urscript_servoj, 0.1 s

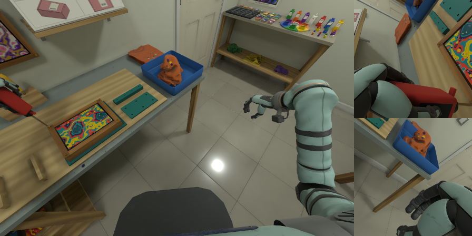R joints 15 36 17 126 92 -123 40, 422 -332 156, 0 0 -100, 94 34 0, 21, tips 13 23 105, 18 57 105, 4 56 105. L joints 23 66 20 91 99 -103 -2, 484 539 240, 10 28 -96, -89 46 4, 34, tips 27 -14 104, 16 -62 106, 2 -59 104. Torso joints 258. Base. Camera 127 -5 574, 58 -6 -82, -8 -100 1
servoj([0.2632, 0.6221, 0.3054, 2.1938, 1.6047, -2.1471, 0.7049]) # right
rq_move(188) # right
set_thumb([0.013, 0.023, 0.105]) # right
set_index([0.018, 0.057, 0.105]) # right
set_middle([0.004, 0.056, 0.105]) # right
servoj([0.3930, 1.1475, 0.3413, 1.5830, 1.7362, -1.8034, -0.0309]) # left
rq_move(148) # left
set_thumb([0.027, -0.014, 0.104]) # left
set_index([0.016, -0.062, 0.106]) # left
set_middle([0.002, -0.059, 0.104]) # left
set_torso([0.258])
set_base([0.000, 0.000, 0.0000])

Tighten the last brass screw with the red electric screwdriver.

servoj([0.2628, 0.6215, 0.3058, 2.1932, 1.6041, -2.1466, 0.7035]) # right
rq_move(187) # right
set_middle([0.003, 0.056, 0.105]) # right
servoj([0.3951, 1.1449, 0.3377, 1.5804, 1.7328, -1.8009, -0.0335]) # left
rq_move(196) # left
set_thumb([0.023, -0.033, 0.100]) # left
set_index([0.017, -0.044, 0.102]) # left
set_middle([0.003, -0.056, 0.103]) # left
